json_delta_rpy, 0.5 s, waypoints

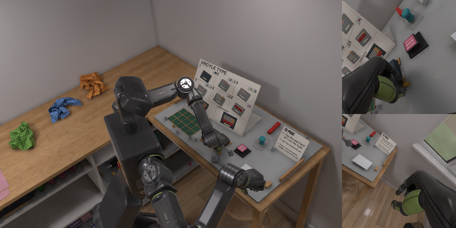R 337 -403 317, 0 0 -100, 97 25 0, 6, tips 15 32 125, 15 62 126, 6 44 74, -10 40 66, -21 39 59. L 446 27 48, -11 23 -97, -91 -42 0, 8, tips 15 -30 124, 15 -63 125, 6 -44 74, -10 -40 66, -21 -40 59. Base. Camera -121 -1043 1438, 22 70 -67, 92 -39 -11

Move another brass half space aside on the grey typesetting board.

{"right": {"position": {"x": -0.5, "y": 0.0, "z": 0.6}, "thumb": {"thumb_x": 0.1, "thumb_y": -0.6, "thumb_z": -0.1}, "index": {"index_x": -0.4, "index_y": 0.0, "index_z": 0.0}, "middle": {"middle_x": -0.1, "middle_y": 0.2, "middle_z": -0.4}, "ring": {"ring_x": 0.0, "ring_y": -0.1, "ring_z": 0.0}, "little": {"little_x": 0.2, "little_y": 0.1, "little_z": 0.0}}, "left": {"position": {"x": 0.2, "y": 0.3, "z": -14.9}, "rotation": {"roll": -0.1, "pitch": -0.2, "yaw": 0.3}, "grip": 0.08, "thumb": {"thumb_x": -0.3, "thumb_y": 0.1, "thumb_z": 0.0}, "index": {"index_x": 0.5, "index_y": 0.0, "index_z": -0.1}, "middle": {"middle_x": -0.2, "middle_y": 0.7, "middle_z": -1.1}, "ring": {"ring_x": -0.1, "ring_y": 0.0, "ring_z": -0.5}, "little": {"little_x": -0.3, "little_y": 0.1, "little_z": -0.6}}}
